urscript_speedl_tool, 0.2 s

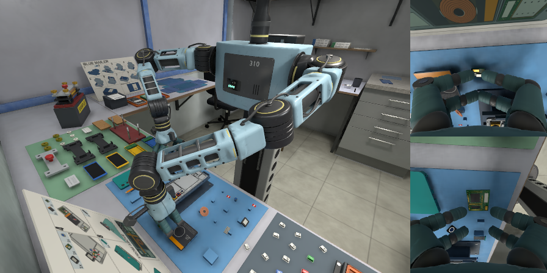R -142 490 639, 16 98 -13, 63 0 77, 32, tips 19 -24 109, 19 24 109, -19 24 109, -19 -24 109. L -110 504 342, 10 99 9, -69 0 73, 9, tips 19 11 109, 19 -14 109, -19 -6 107, -19 6 107. Base. Camera 506, 0 52 86, 100 0 0

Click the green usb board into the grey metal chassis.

speedl(in_tool([0.000, 0.000, 0.000, 0.00, 0.00, 0.00]), a=5) # right
rq_move(181) # right
set_thumb([0.000, 0.000, 0.000]) # right
set_index([0.000, 0.000, 0.000]) # right
set_middle([0.000, 0.000, 0.000]) # right
set_ring([0.000, 0.000, 0.000]) # right
speedl(in_tool([-0.014, 0.001, -0.100, 0.00, 0.00, 0.00]), a=5) # left
rq_move(255) # left
set_thumb([0.000, 0.000, 0.000]) # left
set_index([0.000, 0.000, 0.000]) # left
set_middle([0.000, 0.000, 0.000]) # left
set_ring([0.000, 0.000, 0.000]) # left
set_base([0.000, 0.000, 0.00])
